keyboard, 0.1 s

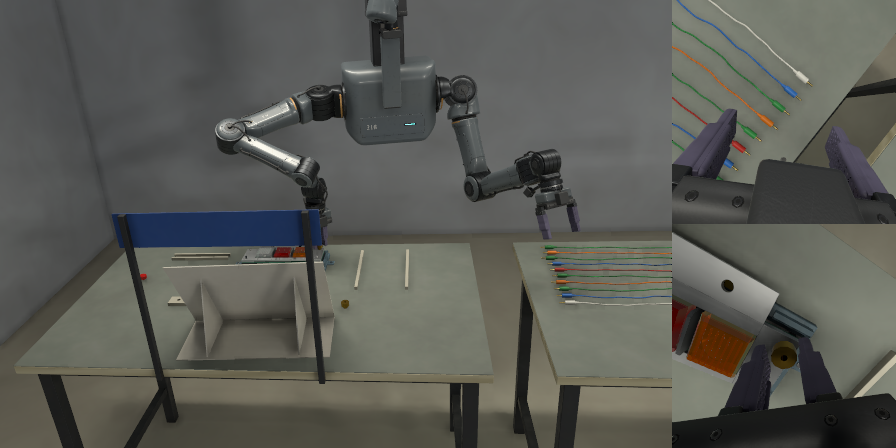R -125 893 1865, 0 100 0, 84 0 54, 31. L 607 771 1582, 16 91 -39, -93 0 -37, 94. Base. Camera 958, -3 40 91, 100 7 0

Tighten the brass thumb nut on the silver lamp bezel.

R> s1 q12
